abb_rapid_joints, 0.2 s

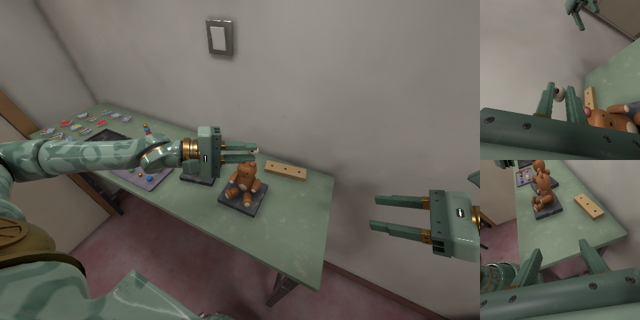R joints 69 66 -64 118 -82 55 -60, 466 -154 158, 15 81 -57, 98 -18 0, 63. L joints 47 77 -53 137 -140 5 -50, 457 147 220, 57 -81 -13, -24 -1 -97, 20. Torso joints 261. Base. Head 26 45. Camera 172 36 498, 64 31 -71, 44 -90 0
T_ROB_R: MoveAbsJ [68.8,66.5,-63.7,117.8,-81.9,55.2,-59.7], vmax, fine, tool0;
T_ROB_R: g_MoveTo 62.5;
T_ROB_L: MoveAbsJ [46.7,76.8,-53.2,136.9,-139.9,5.2,-50.5], vmax, fine, tool0;
T_ROB_L: g_MoveTo 19.6;
Set_torso [260.7];
Set_base [0.0,0.0,0.0];
Set_head [26.0,44.9];

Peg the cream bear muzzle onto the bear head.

T_ROB_R: MoveAbsJ [68.9,66.5,-63.7,117.9,-81.9,55.2,-59.7], vmax, fine, tool0;
T_ROB_L: MoveAbsJ [24.1,75.1,-38.5,135.5,-148.0,-2.2,-52.0], vmax, fine, tool0;
T_ROB_L: g_MoveTo 0.0;
Set_base [0.0,0.2,0.0];
Set_head [25.9,44.9];
